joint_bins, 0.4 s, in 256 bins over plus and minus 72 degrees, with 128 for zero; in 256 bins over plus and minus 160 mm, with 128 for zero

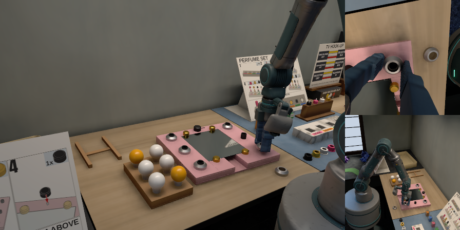R joints 13 25 132 2 28 -83, 390 -80 50, -9 4 -100, -92 38 10, 40. Torso joints 114. Base. Camera -226 569 514, 83 -40 -39, -42 -91 4

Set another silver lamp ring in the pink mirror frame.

128 130 128 128 126 128 85 128 128 128 128
